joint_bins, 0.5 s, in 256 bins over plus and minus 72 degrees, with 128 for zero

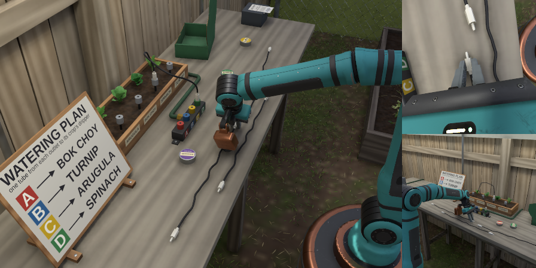R joints -11 -1 113 -26 72 -76, 624 18 865, 4 -42 -91, -99 -11 0, 13. Camera 187 1104 1778, 36 -68 -64, -88 -47 0

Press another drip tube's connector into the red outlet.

131 126 124 137 126 135 1
